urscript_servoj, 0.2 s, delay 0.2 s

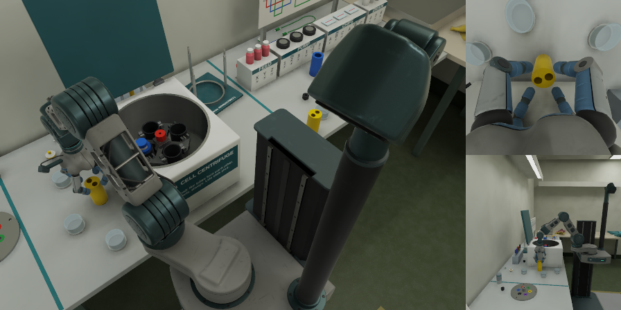R joints 69 13 28 109 0 43 54, 175 -526 112, 0 0 -100, -71 -70 0, 59, tips 0 -39 157, 39 0 157, 0 39 157, -39 0 157. Torso joints 591. Base. Camera 253 292 1053, -40 -50 -77, -78 63 -1
servoj([1.1979, 0.2230, 0.4825, 1.9060, 0.0042, 0.7547, 0.9410])
rq_move(162)
set_thumb([0.000, -0.039, 0.157])
set_index([0.039, 0.000, 0.157])
set_middle([0.000, 0.039, 0.157])
set_ring([-0.039, 0.000, 0.157])
set_torso([0.591])
set_base([0.000, 0.000, 0.0000])

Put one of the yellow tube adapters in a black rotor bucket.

servoj([1.1968, 0.2250, 0.5072, 1.9083, 0.0042, 0.7276, 0.9401])
set_base([0.000, 0.000, -0.0003])
